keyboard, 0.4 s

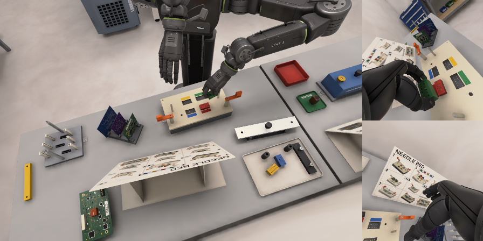R -41 451 421, 0 100 0, -22 0 -98, 81, tips 13 -10 103, 18 89 104, 3 90 105, -11 90 102, -24 88 86. L 87 639 461, 1 100 -1, 86 0 50, 39, tips 13 -13 104, 20 -64 105, 6 -65 105, -8 -36 47, -18 -35 43. Base. Camera 794, -6 89 46, 100 7 0

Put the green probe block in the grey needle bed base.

L> a34 f48 w31 e9 x15 thumb 1 -1 0
